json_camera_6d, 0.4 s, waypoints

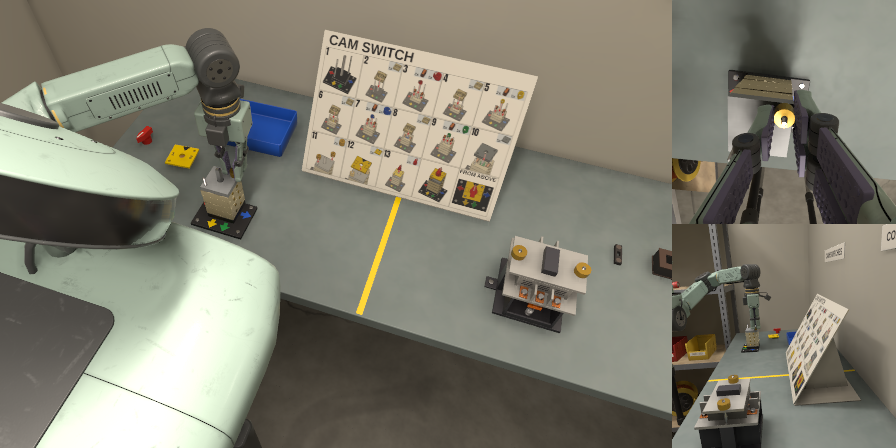R -198 -111 1018, -3 60 80, 98 18 -10, 16. Base. Camera 885, 2 -59 -80
{"arm": {"position": [-0.198, -0.111, 1.018], "rotation": [0.200, -0.784, 0.588, 0.979, 0.177, -0.098], "gripper": 0.016}, "base": [0.000, 0.000, 0.000]}

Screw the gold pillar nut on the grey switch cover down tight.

{"arm": {"position": [-0.198, -0.111, 1.018], "rotation": [0.862, -0.393, 0.319, 0.506, 0.703, -0.501], "gripper": 0.007}, "base": [0.000, 0.000, 0.000]}
